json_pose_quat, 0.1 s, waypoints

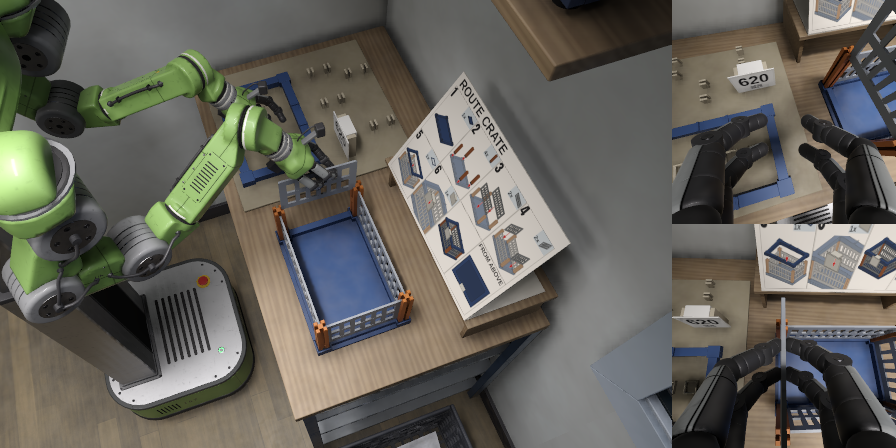R 537 -92 237, 55 -4 -83, 2 -100 5, 0, tips 18 -7 147, 18 7 147, -18 5 146, -18 -9 146. L 474 82 201, 58 -16 -80, -26 -96 0, 35, tips 18 25 146, 18 -26 146, -18 -25 146, -18 25 146. Base. Camera 352 -742 1268, 14 45 -88, 94 -33 -2
{"right": {"position": [0.537, -0.092, 0.237], "rotation": [0.023, 0.958, 0.017, 0.287], "gripper": 0.000, "thumb": [0.018, -0.007, 0.147], "index": [0.018, 0.007, 0.147], "middle": [-0.018, 0.005, 0.146], "ring": [-0.018, -0.009, 0.146]}, "left": {"position": [0.474, 0.082, 0.201], "rotation": [0.044, 0.940, -0.126, 0.313], "gripper": 0.035, "thumb": [0.018, 0.025, 0.146], "index": [0.018, -0.026, 0.146], "middle": [-0.018, -0.025, 0.146], "ring": [-0.018, 0.025, 0.146]}, "base": [0.000, 0.000, 0.000]}

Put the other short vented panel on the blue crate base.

{"right": {"position": [0.534, -0.092, 0.231], "rotation": [0.023, 0.953, 0.016, 0.300], "thumb": [0.018, 0.012, 0.136], "index": [0.018, -0.022, 0.129], "middle": [-0.018, -0.022, 0.130], "ring": [-0.018, 0.018, 0.131]}, "left": {"position": [0.475, 0.082, 0.201], "rotation": [0.043, 0.940, -0.126, 0.314], "thumb": [0.018, 0.026, 0.146], "middle": [-0.018, -0.026, 0.146], "ring": [-0.018, 0.026, 0.146]}, "base": [-0.001, -0.001, 0.000]}
